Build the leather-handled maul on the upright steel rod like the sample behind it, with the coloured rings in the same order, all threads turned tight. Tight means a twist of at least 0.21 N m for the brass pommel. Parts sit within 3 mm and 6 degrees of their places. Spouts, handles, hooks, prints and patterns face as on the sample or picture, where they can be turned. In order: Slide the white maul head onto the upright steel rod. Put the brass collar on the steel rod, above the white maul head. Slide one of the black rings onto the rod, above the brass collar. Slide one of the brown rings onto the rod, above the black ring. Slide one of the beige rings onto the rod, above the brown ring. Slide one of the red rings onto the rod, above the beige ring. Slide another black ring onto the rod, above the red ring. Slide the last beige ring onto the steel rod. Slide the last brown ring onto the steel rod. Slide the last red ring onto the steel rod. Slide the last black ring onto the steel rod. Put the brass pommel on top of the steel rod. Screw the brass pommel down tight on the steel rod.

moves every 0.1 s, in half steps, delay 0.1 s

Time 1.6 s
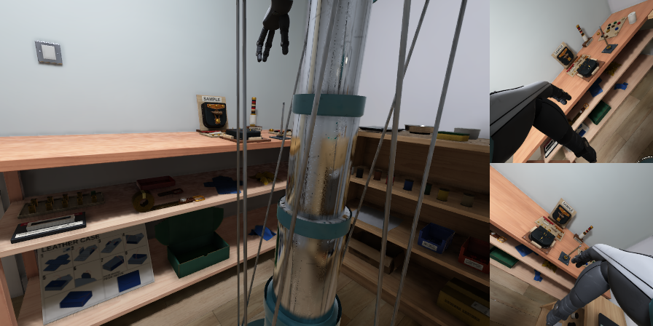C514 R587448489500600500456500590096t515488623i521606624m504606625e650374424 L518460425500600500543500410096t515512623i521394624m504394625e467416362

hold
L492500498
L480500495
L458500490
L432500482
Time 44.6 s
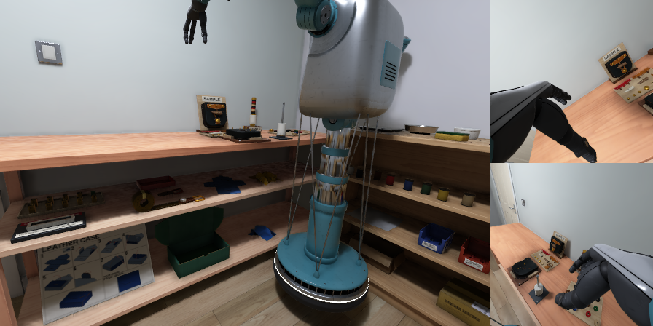C514 R613416609472587459417500556032t515514625i515579625m506544574e708404591 L449438489497598519568516428096t515512623i521394624m504394625e521364429

L479528534530494503500e467562465
L478532538530492503500e464570466
L482534545531492502500e461580471
L484536553531492499500
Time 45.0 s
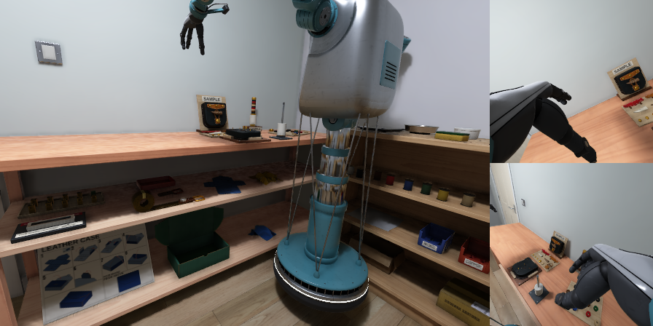C514 R613416609472587459417500556032t515514625i515579625m506544574e708404591 L444444498494591540571532437096t515512623i521394624m504394625e514377421

L488542562530490496500
L492544571528490495500
L501546581525490493500
L509546590521492491500e453604522
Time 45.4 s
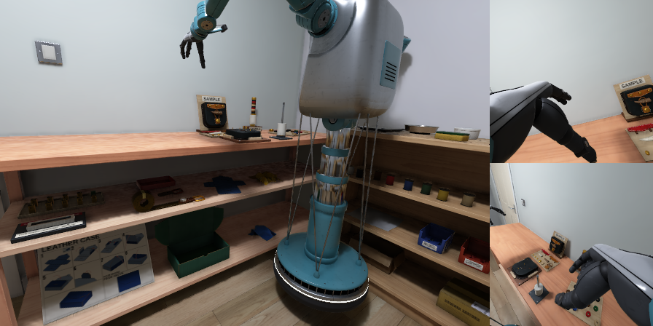C514 R613416609472587459417500556032t515514625i515579625m506544574e708404591 L442453513493581558576542450096t515512623i521394624m504394625e505397418

L521548601519496487500e455604535
L536546612513498485500e455602551
L550542620509500484500e459594560
L566534627504506484500
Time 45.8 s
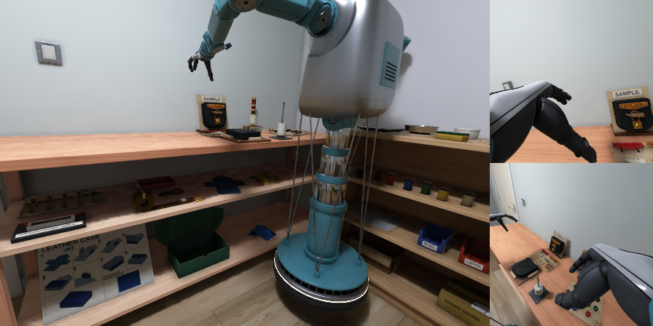C514 R612416609472587459417500556032t515514625i515579625m506544574e708404591 L448463536499574567582539458096t515512623i521394624m504394625e495419426

L582528631502512485500
L598526628496518486500
L609520624490522490500
L622516614484526496500
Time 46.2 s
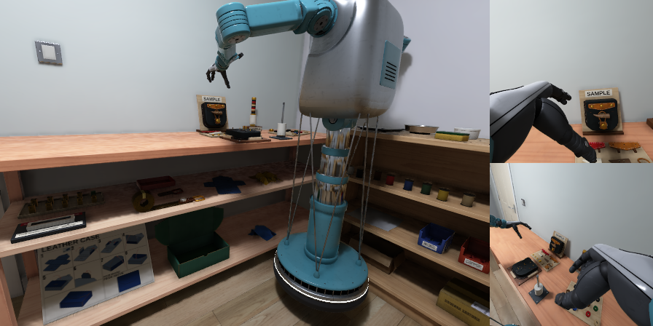C514 R613416609472587459417500556032t515514625i515579625m506544574e708404591 L468469564514574566580530449096t515512623i521394624m504394625e488436444

L629512600480528503500
L636506585477532508500e499532612
L638502573475536511500e506524611
L640498558475540516500e512512610
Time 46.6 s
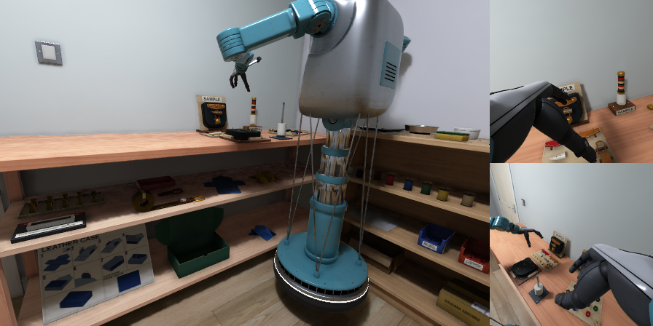C514 R613416609472587459417500556032t515514625i515579625m506544574e708404591 L497472584525584549566522428096t515512623i521394624m504394625e485445468

L634494543476540519500e517502604
L628492529478540519500e521496597
L621488518479540520500e525492590
L611490507481540521500e527488582
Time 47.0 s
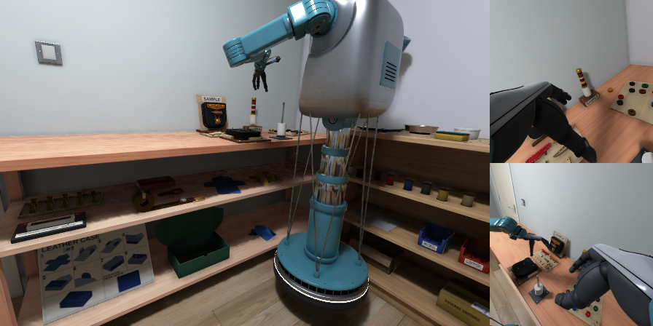C514 R613416609472587459417500556032t515514625i515579625m506544574e708404591 L525471592524594525538515409096t515512623i521394624m504394625e489446491

L597488499483536522500e528486573
L584490494486534522500e528486564
L574490491487530518500e527486554
L561492489490526517500e525486546
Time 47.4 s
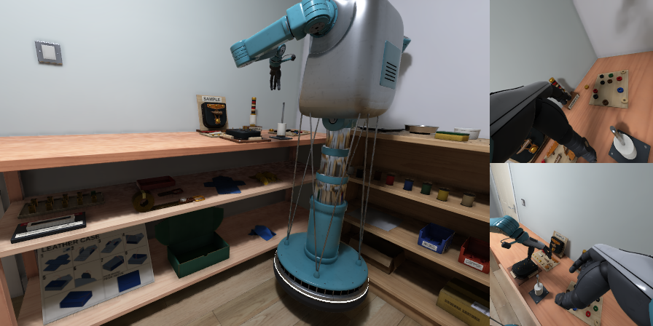C514 R613416609472587459417500556032t515514625i515579625m506544574e708404591 L545469591512599508511507401096t515512623i521394624m504394625e495443508

L548492488491522516500e521486537
L537494491493518512500e518490529
L526494494495512509500
L515498494497508505500
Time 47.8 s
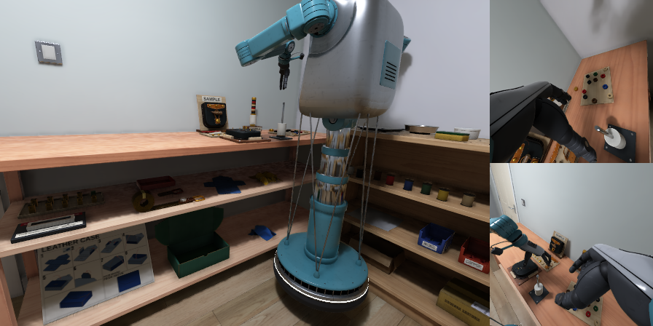C514 R613416609472587459417500556032t515514625i515579625m506544574e708404591 L555467588502600501495501400096t515512623i521394624m504394625e500441516

L506500497
hold
hold
L499508502t500499500i500501500m500501500
L500520500t500496501i500505501m500505500
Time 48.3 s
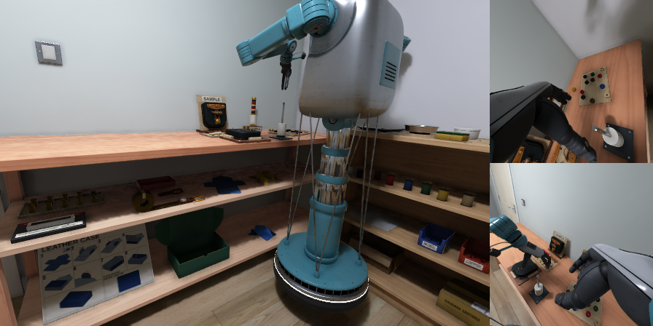C514 R613416609472587459417500556032t515514625i515579625m506544574e708404591 L556467588500600500492500400096t515512623i521394624m504394625e501440517

L500540500t500496501i500506501
L500556500t500492501i500507501m500505500
L501572498i500506500m500505500
L501578498t500495500i500505500m500505500
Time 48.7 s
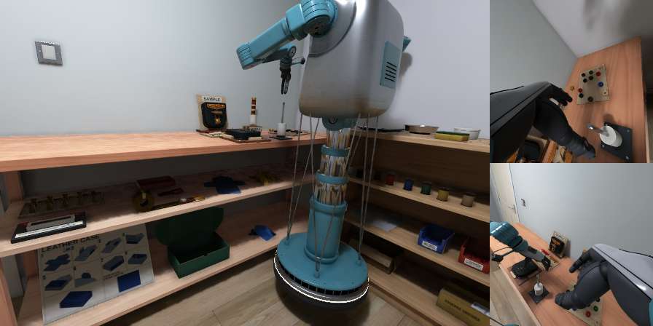C514 R613416609472587459417500556032t515514625i515579625m506544574e708404591 L556475588500600500492500400091t515507624i521401626m504399625e501444516

L501570498t500496500i500504500m500505500
L500554500t500496500i500505500m500505500
L500538500t500495500m500505500
L500524500t500495500i500504500m500505500
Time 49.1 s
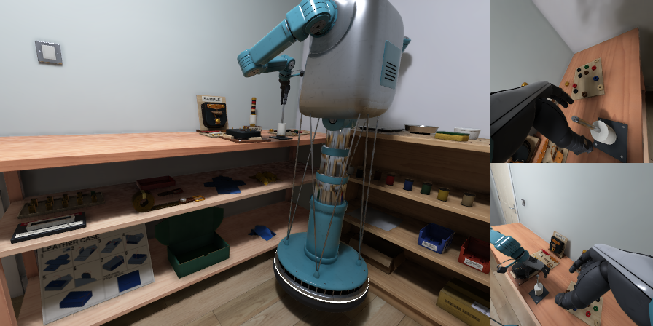C514 R613416609472587459417500556032t515514625i515579625m506544574e708404591 L556490588500600500492500400078t515500624i521408626m504405625e503452512

L500510500t500495500i500505500m500505500
Lt500496500m500505500
Lt500496500i500504500m500505500
Lt500496500i500505500m500505500
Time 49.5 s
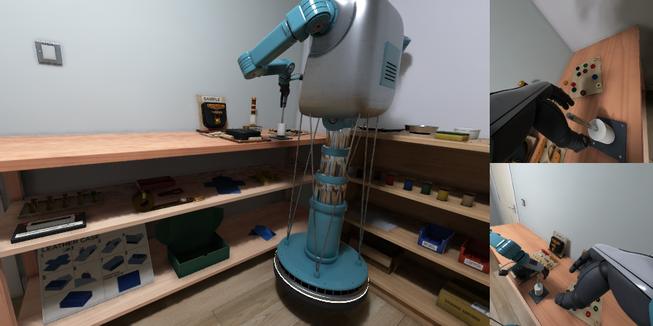C514 R613416609472587459417500556032t515514625i515579625m506544574e708404591 L556493588500600500492500400066t515494624i521414625m504412625e503454511

Lt500496500i500505500m500505500
L500500500t500496500i500505500m500505500
Lt500496500i500505500m500505500
Lt500496500i500505500m500505500
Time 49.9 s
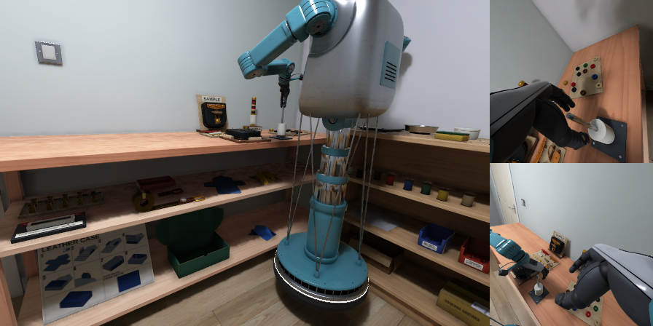C514 R613416609472587459417500556032t515514625i515579625m506544574e708404591 L556493588500600500492500400056t515490624i521420625m504418625e503454511

Lt500496500i500505500m500505500
Lt500496500i500505500m500505500
Lt500496500i500505500m500505500
Lt500496500i500505500m500505500
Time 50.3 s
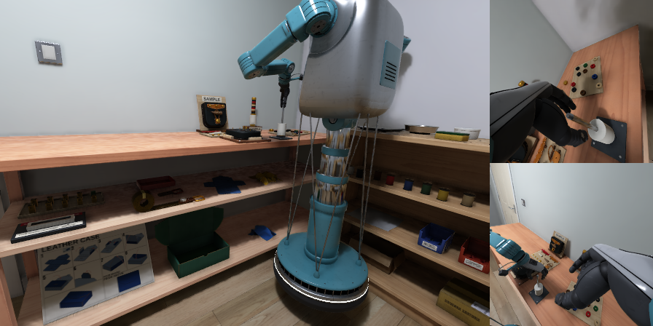C514 R613416609472587459417500556032t515514625i515579625m506544574e708404591 L556493588500600500492500400045t516485624i521426625m504424625e503454511

Lt500496500i500505500m500505500
Lt500495500i500505500m500505500
Lt500495500i500506500m500505500
Lt500495500i500506500m500505500
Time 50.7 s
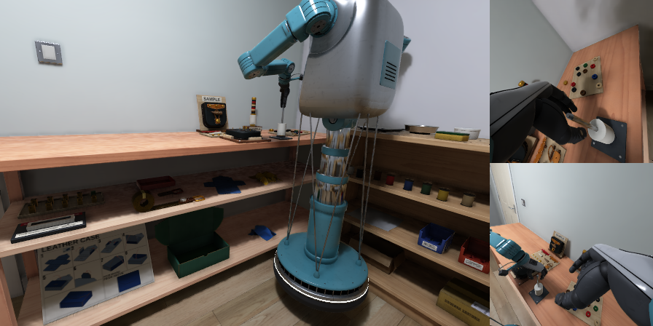C514 R613416609472587459417500556032t515514625i515579625m506544574e708404591 L556493588500600500492500400034t516480625i521432626m504431625e503454511

Lt500495500i500506500m500505500
Lt500495500i500506500m500505500
Lt499495500i500506500m500505500
Lt499495500i500506500m500505500
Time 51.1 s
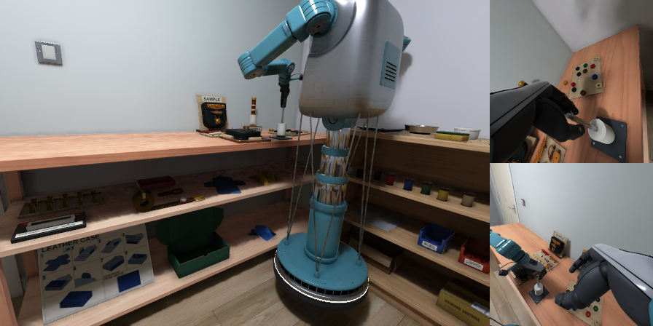C514 R613416609472587459417500556032t515514625i515579625m506544574e708404591 L556493588500600500492500400021t516474625i521440626m504437625e503454511

Lt500495500i500506500m500505500
Lt500494500i500501500m500505500
Lt500494500m500505500
Lt500494500m500505500
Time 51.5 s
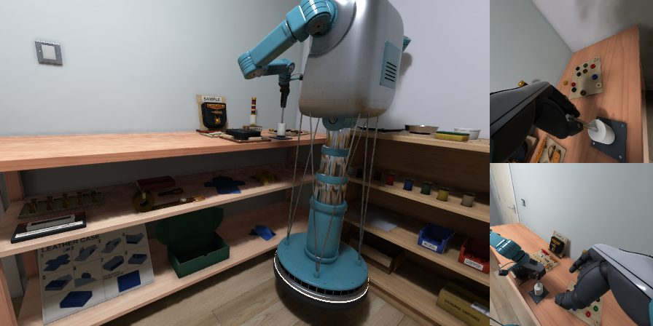C514 R613416609472587459417500556032t515514625i515579625m506544574e708404591 L556493588500600500492500400009t515468625i521445626m504443626e503454511

Lt500494500m500503500
Lt500495498i500506498m500502498
Lt501486494i499513495m500505496
Lt502478490i499518492m500509495
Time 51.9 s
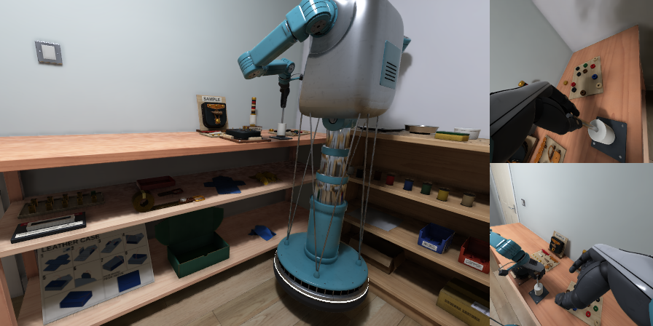C514 R613416609472587459417500556032t515514625i515579625m506544574e708404591 L556493588500600500492500400004t516463625i521444626m504445626e503454511

Lt502482493i499512495m500507497
Lt502484494i498508496
Li499501500m501510495
hold
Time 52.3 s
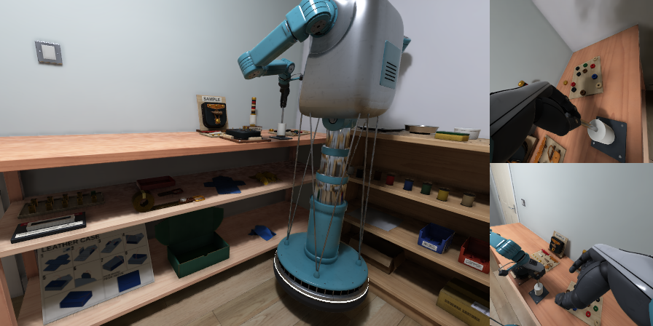C514 R613416609472587459417500556032t515514625i515579625m506544574e708404591 L556493588500600500492500400000t515460623i521454622m503444626e503454511

hold
L500498500
L500494500t500487495i499503499m502511494
L500490500
L500486500t500486494i499504498m502513493
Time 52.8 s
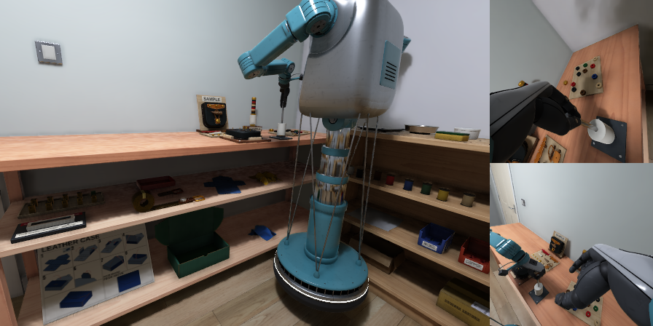C514 R613416609472587459417500556032t515514625i515579625m506544574e708404591 L556493587500600500492500400000t516459623i521452623m504444626e503454511

L502484501t501483493i499505498m501514493
L502484501t501481492i499506497
L500482500t502480491i499507497
L501482498m501516491
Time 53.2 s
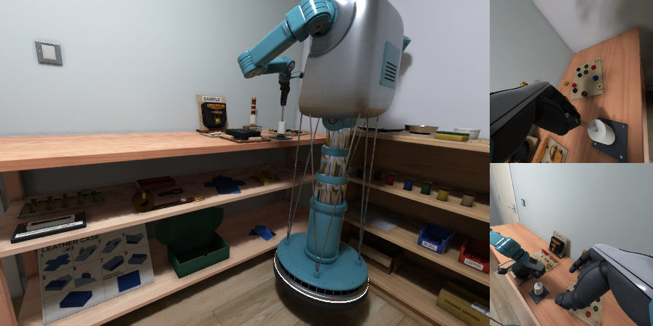C514 R613416609472587459417500556032t515514625i515579625m506544574e708404591 L556490588500600500492500400000t515459623i520453623m503443626e503453512

L501484498t502481492i499510494m502515492
L500486500t502481492i499512494m503516492
L499486502t504478490m503512495
L500486500t505477490
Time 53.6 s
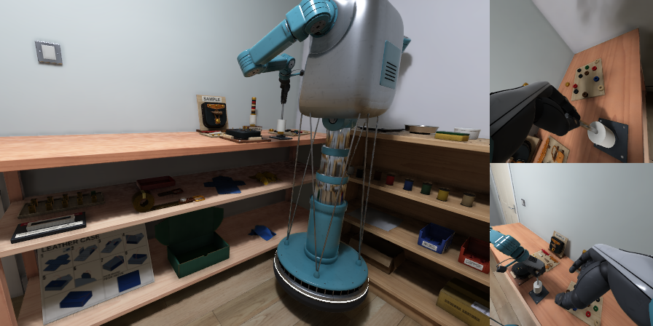C514 R613416609472587459417500556032t515514625i515579625m506544574e708404591 L556487587500600500492500400000t514460623i522454623m504443627e503451512

L500486500i496509496
L501496498i496507497
Li497508496
Li498510495m501508496
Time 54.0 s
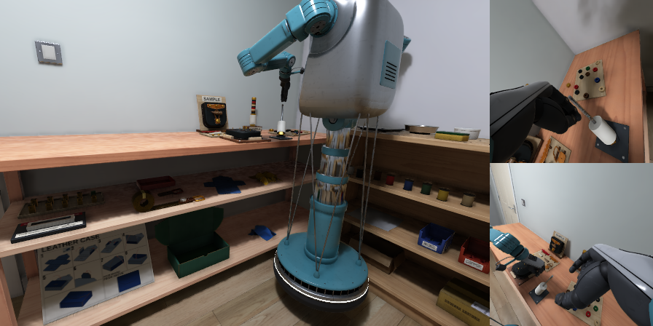C514 R613416609472587459417500556032t515514625i515579625m506544574e708404591 L556485588500600500492500400000t513452621i522455623m504449624e502450513

Li497509495
Li496508496
L500500500i498509495
Lt506488495i500508496m501508496
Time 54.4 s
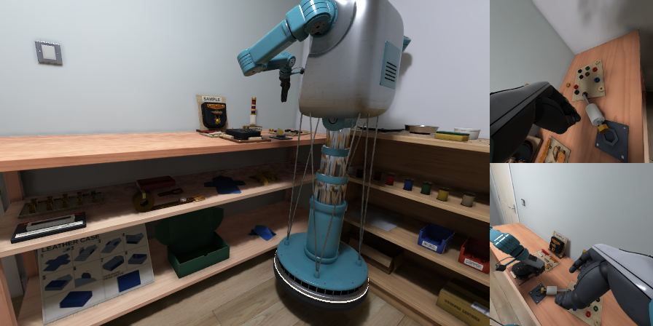C514 R613416609472587459417500556032t515514625i515579625m506544574e708404591 L556485587500600500492500400000t512452620i521456623m504448625e502451513

Lt503496498i499501499m500504498 B500500498
Lt501504501i499495502m500501500 B500500490
Lt500508502i500494503m500500501 B500501478
B500502466
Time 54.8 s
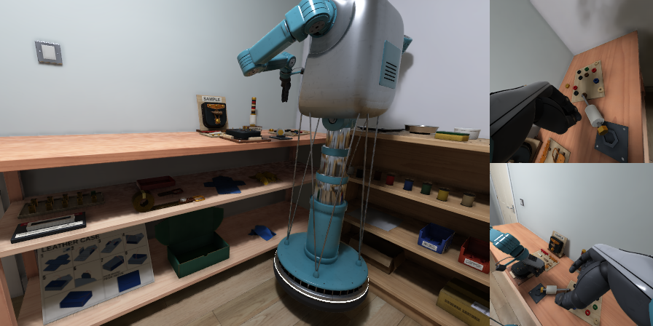C514 R615416609471587460419500558032t515514625i515579625m506544574e709404590 L558485589500600500490500400000t512453620i522454623m504448625e503451514

Li501496502m500501500 B500502455
B501502446
Lt501506501 B501502438
Lt501505501i501496501 B501502432
